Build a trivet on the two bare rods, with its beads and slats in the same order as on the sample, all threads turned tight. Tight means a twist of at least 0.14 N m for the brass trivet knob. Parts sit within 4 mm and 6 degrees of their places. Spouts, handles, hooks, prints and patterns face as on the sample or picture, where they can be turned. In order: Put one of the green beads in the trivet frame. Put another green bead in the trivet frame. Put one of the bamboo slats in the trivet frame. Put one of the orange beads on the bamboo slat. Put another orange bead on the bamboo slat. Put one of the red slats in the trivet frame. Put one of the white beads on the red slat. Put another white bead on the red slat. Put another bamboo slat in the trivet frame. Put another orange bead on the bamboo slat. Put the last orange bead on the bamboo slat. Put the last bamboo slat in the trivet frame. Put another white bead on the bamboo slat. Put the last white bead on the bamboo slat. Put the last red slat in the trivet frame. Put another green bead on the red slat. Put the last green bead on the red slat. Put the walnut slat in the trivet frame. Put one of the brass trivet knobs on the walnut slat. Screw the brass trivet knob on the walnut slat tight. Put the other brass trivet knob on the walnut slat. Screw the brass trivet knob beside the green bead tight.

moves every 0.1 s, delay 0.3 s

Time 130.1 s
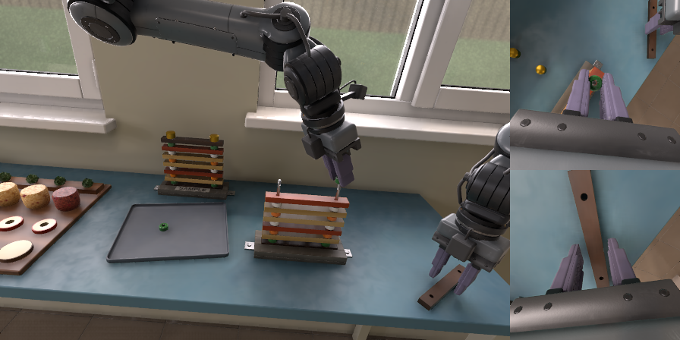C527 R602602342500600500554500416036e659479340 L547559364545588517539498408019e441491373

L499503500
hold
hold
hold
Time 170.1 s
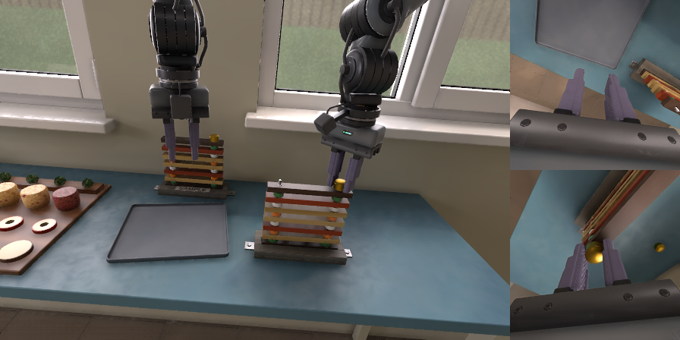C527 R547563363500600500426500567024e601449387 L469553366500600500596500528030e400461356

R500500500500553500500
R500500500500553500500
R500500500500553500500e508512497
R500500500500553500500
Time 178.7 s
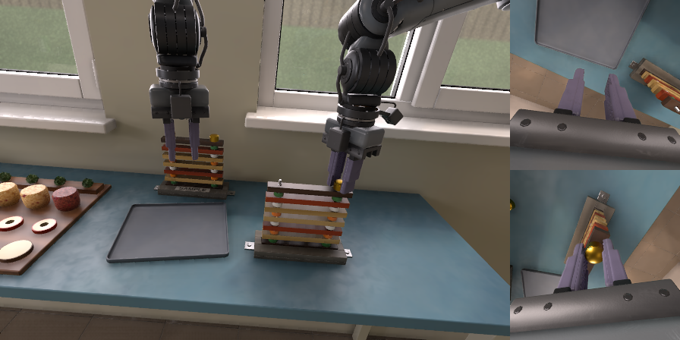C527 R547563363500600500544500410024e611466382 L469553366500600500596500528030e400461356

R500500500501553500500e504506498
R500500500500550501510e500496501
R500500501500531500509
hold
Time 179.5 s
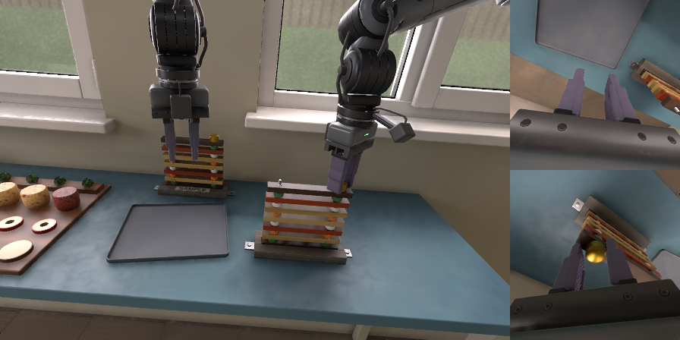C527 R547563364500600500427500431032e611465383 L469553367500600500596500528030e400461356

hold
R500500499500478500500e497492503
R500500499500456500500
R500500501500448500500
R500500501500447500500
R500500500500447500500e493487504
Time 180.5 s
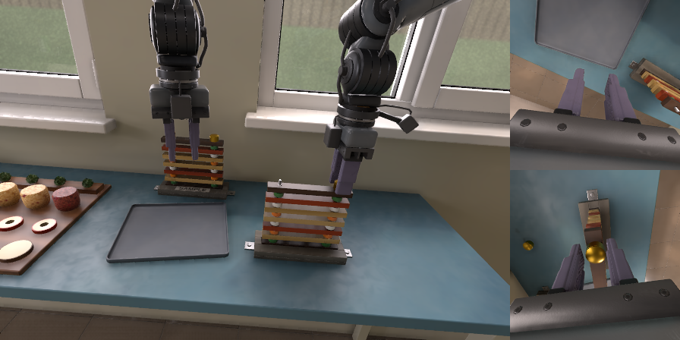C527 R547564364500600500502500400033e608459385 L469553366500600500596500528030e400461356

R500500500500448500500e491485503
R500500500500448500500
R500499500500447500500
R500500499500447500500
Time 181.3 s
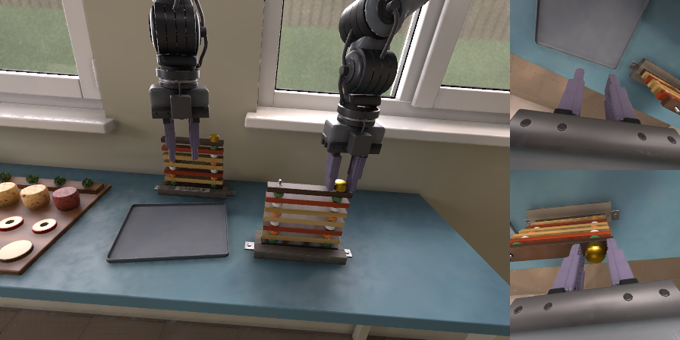C527 R547563363500600500600500505033e600448387 L469553367500600500596500528030e401461356

R500500499500448500500e501501500
R500499501500447500500e503501500
R501500500500447500500e504502500
R500500500500447500500e501501500
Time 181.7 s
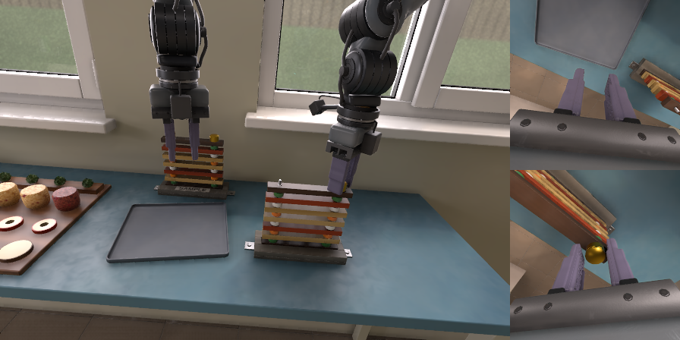C527 R547564363500600500558500582033e599447387 L469553366500600500596500528030e400461356

R500501500500447500500e498498500
R500500500500447500500e501500500
R500500501500447500500
R500500500500447500500
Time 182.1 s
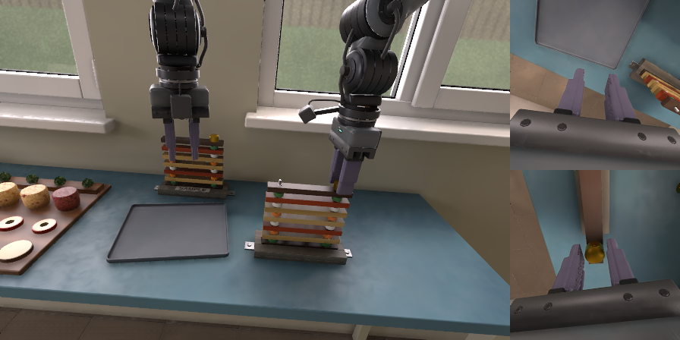C527 R547563363500600500481500598033e600448387 L469553367500600500596500528030e400461356

R500499500500451500500
R500500500500470500500
R500500500500489500500
hold
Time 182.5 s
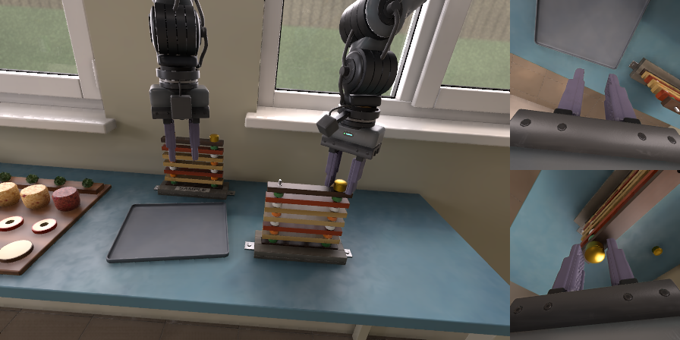C527 R547564363500600500422500563033e598445387 L469553366500600500596500528030e401461356

R500500500500501500467
R500500500500501500500
hold
hold
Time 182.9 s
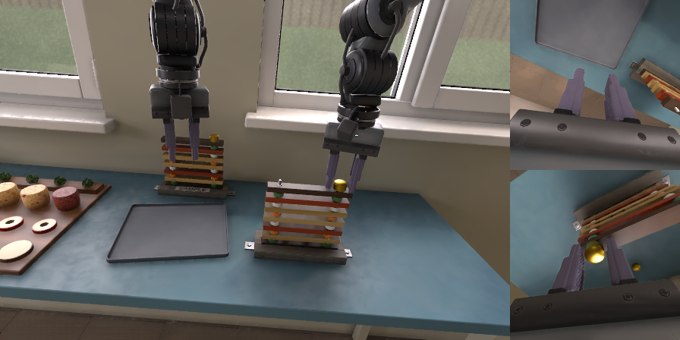C527 R547563364500600500404500530033e596443388 L469553366500600500596500528030e401460356

hold
hold
R500500500500503500500
R500500500500521500500
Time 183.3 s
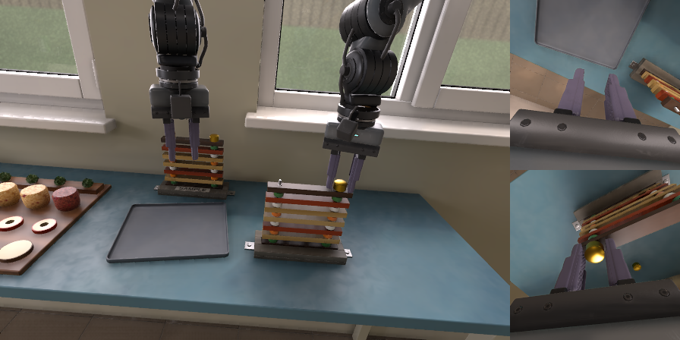C527 R547563363500600500405500530024e596443388 L469553366500600500596500528030e401460356

R500500500500541500500
R500500500500549500500
R500500500500551500500
R499500500500551500500
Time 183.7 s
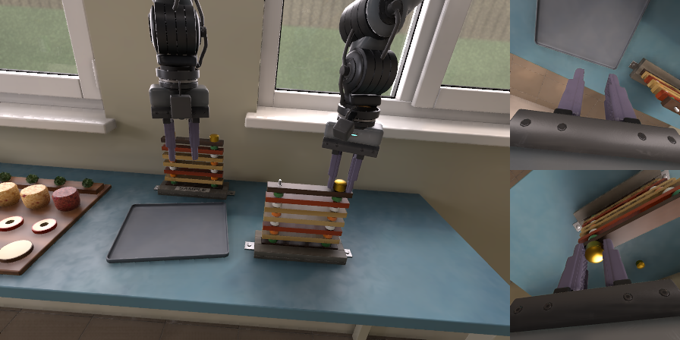C527 R547563363500600500410500543024e597444387 L469553367500600500596500528030e401460356

R499500500500551500500
R499500500500551500500e509513498
R500500500500551500500
R499500500500551500500
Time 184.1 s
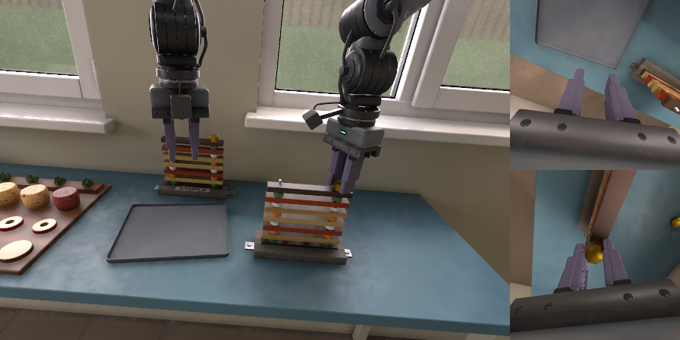C527 R547563363500600500455500590024e602451387 L469553366500600500596500528030e401460356

R499500500500551500500e507512497
R500500500501551500500
R500500501501551500500
R500500501500551500500e507510497
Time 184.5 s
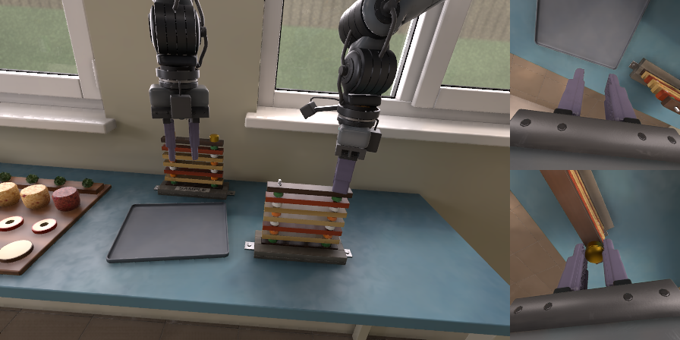C527 R547563363500600499540500592024e606457385 L469553366500600500596500528030e400461356

R500500500500551500500
R500500500500551500500
R500500500500551500500
R500500500500550500500e504508497
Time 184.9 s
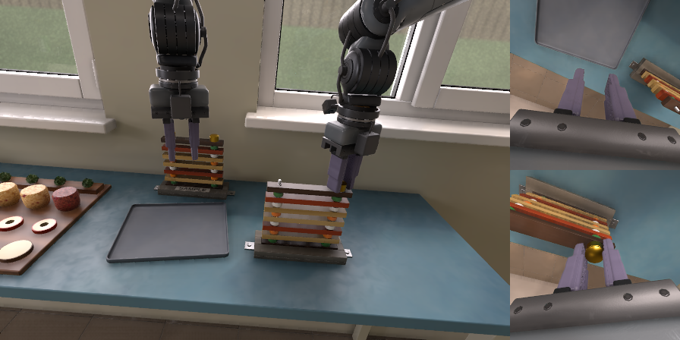C527 R547563363500600500588500547024e609462384 L469553366500600500596500528030e400461356

R500500500500551500500e499497501
R500500500500551500500
R500500500500551500500e502505498
R500500500501551500500e499496502
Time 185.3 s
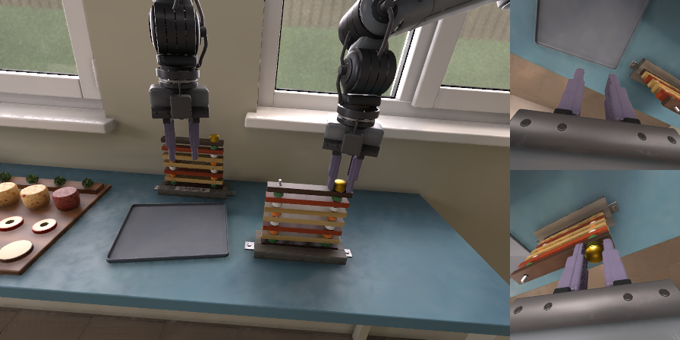C527 R547564363500600500596500472024e612467382 L469553366500600500596500528030e400461356

R500500500500551500500
R501500501500551500500e504505498
R501500500500551500500e499497501
R500500500500551500500e498495502
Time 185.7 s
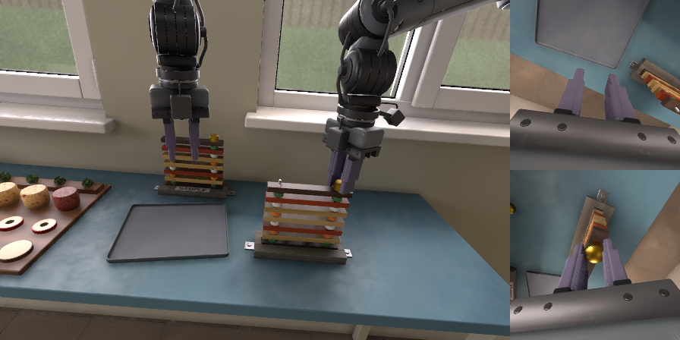C527 R546564363500600500549500413024e611466382 L469553366500600500596500528030e400461356

R500500501500550500500
R500500500500541500500
R500500500500530500500
R500501500500517500500
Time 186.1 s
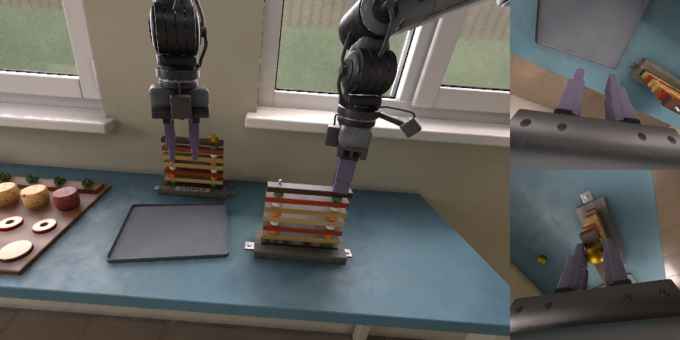C527 R547564363500600500466500406024e611466382 L469553366500600500596500528030e400461356

hold
hold
R500500500500500500514
hold
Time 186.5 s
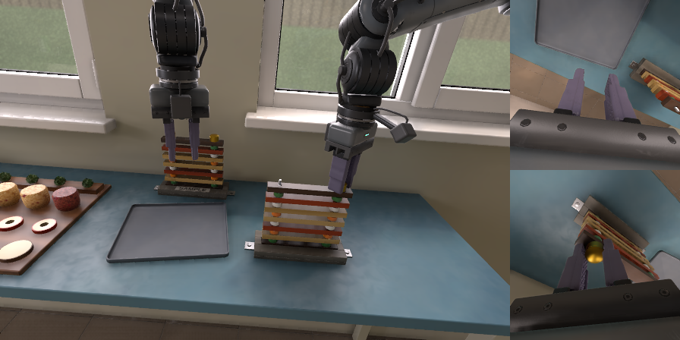C527 R547564363500600500428500431024e613469381 L469553367500600500596500528030e400461356

hold
hold
hold
hold
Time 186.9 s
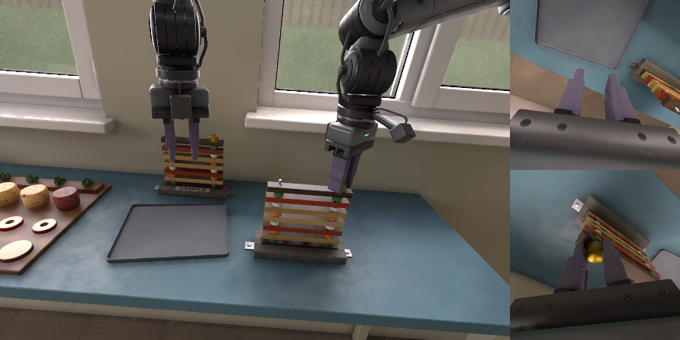C527 R547564363500600500427500432030e613469381 L469553366500600500596500528030e400461356

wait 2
R502490500e499484505 L509506507501498500506
R507480500500499500500e501471507 L520513515502495500500
R520479502500493500500e515473502 L531519524502493500500
R532485500500487500500e531481495 L537523528502492499500
R538491499500483500500e538486490 L540525529503491499500
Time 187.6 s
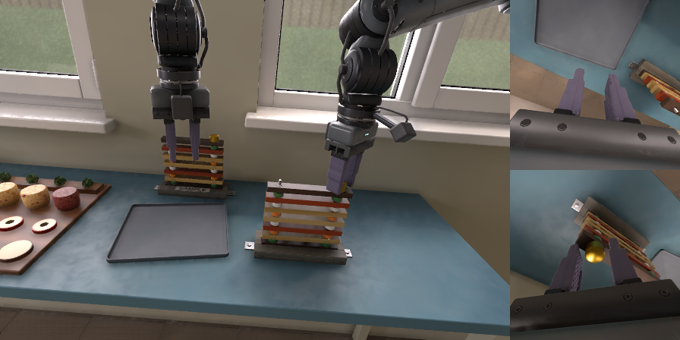C527 R547562363500600500427500432038e613466382 L470554367500600500596500529030e402462358

R538495500500481500500e540487487 L539524530503491499500
R538498500500481500500 L538524530503491499500
R538498500500481500500 L539524530503491499500
R538499499500481500500e542498474 L539525529503491499500
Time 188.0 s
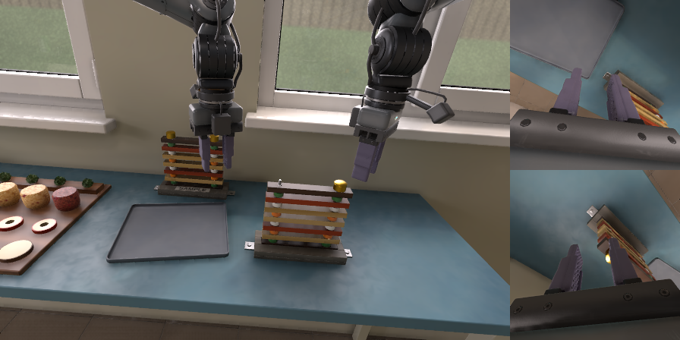C527 R559555363500600500440500420038e624457380 L486564378501600504592498540036e417470370

R538499500500481500500 L539524530503491499500
R538499500500481499500 L538524530503491500500
R537498500500481499500 L538524530504491499500
R531498500500484500500 L539525529504491499500
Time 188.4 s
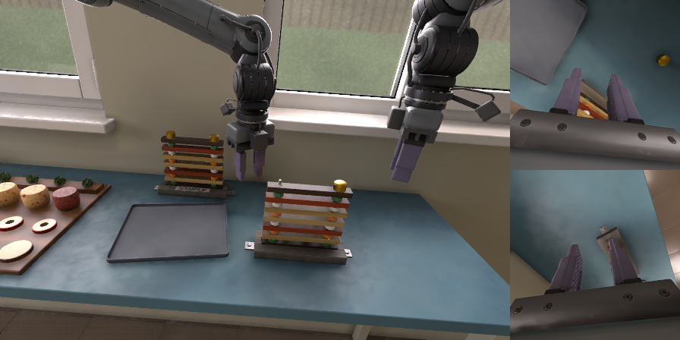C527 R575554362500600500465500406038e642453370 L503575391501600508585495552036e434478378

R522500499500489500500 L537525529503491499500
R512500500500494500500 L535526527503492499500
L530526525503493499500
L521523517502495500500
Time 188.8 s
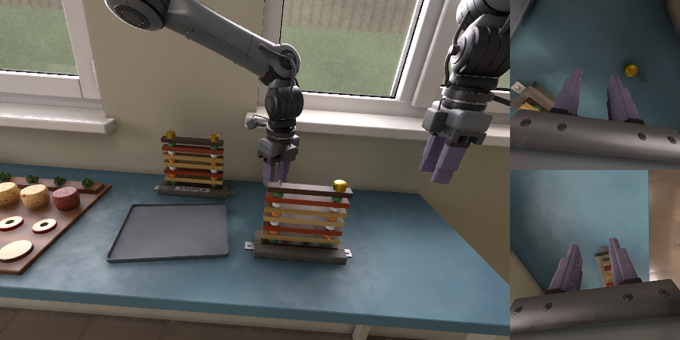C527 R591553362500600500492500400038e657451356 L521586403501599512577491563036e454486381

L511517509
L503510503
hold
L499500501
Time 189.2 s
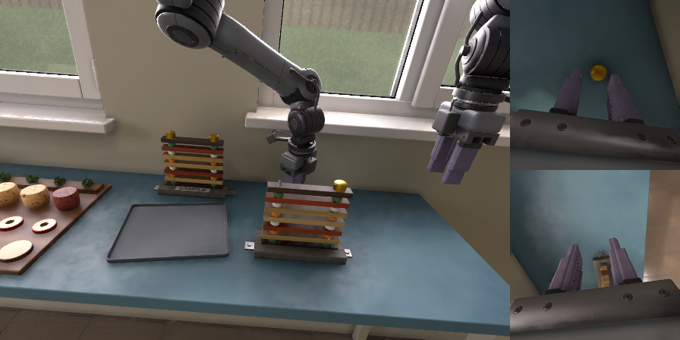C527 R594553361500600500497500400038e659450353 L535597413500599515569489571036e474491378

hold
hold
L499504501
L499508502
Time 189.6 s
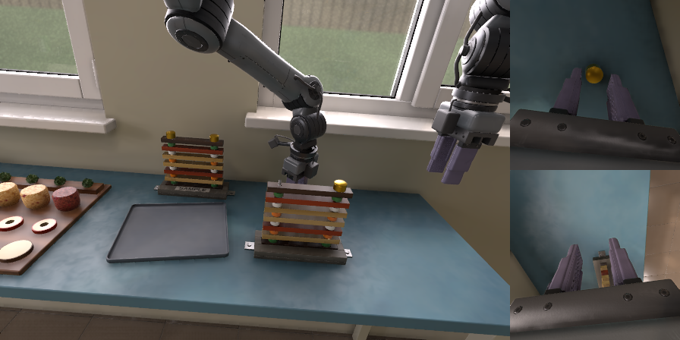C527 R594553361500600500497500400038e659450353 L536599414500599516569489571036e477492377

L500510500
L500509500
L500507500
L500505500
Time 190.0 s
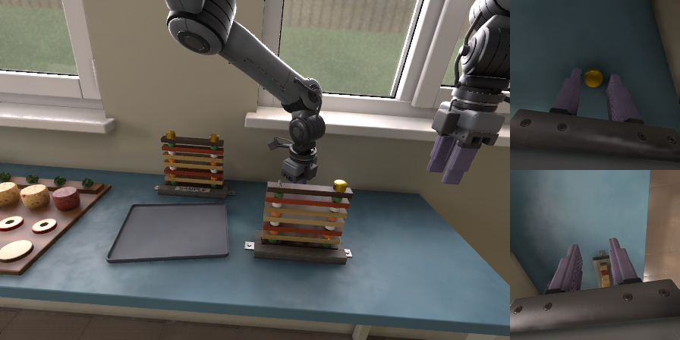C527 R594553361500600500497500400038e659450353 L535602415500599516569489571036e478493377

hold
L500501500
L500500501500500500464
hold
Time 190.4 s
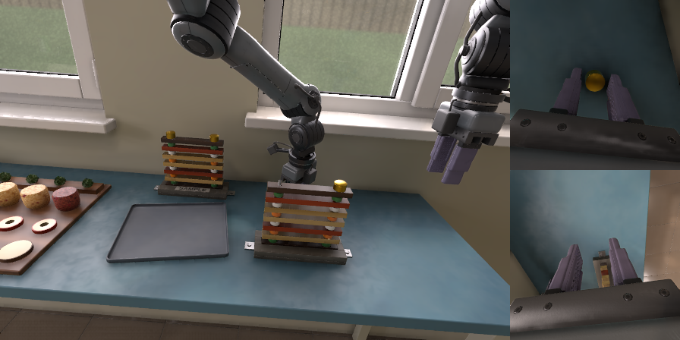C527 R594553361500600500497500400038e659450353 L535605414500599516570489571036e479494375

L500500500
hold
hold
hold
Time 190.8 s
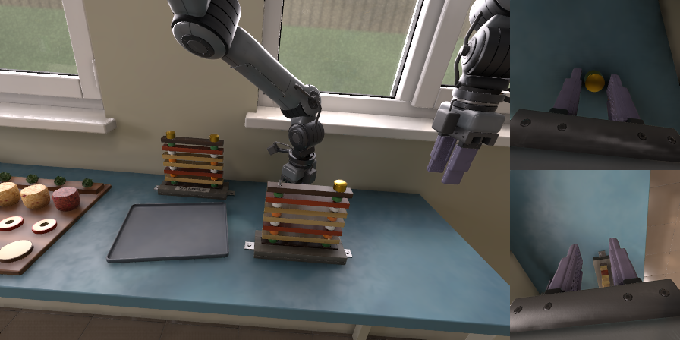C527 R594553361500600500497500400038e659450353 L535605415500599516569489571030e480494375

L500500498
L500499489
L500499479e487500501
L500500476
